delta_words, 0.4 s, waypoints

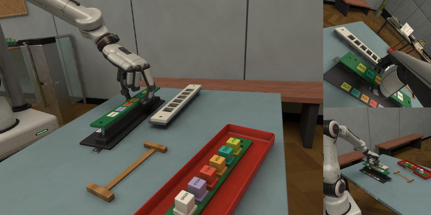R -112 264 768, -3 100 -6, 92 0 -39, 43, tips 22 34 176, 34 99 178, 9 98 178, -14 61 79, -31 59 72. Base. Camera 1182, -3 37 93, 100 9 0

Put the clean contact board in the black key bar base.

R down 8 away 1 tipaway 0 close 15t502523494i499490498m499487495r499500500l501500500 B500500500
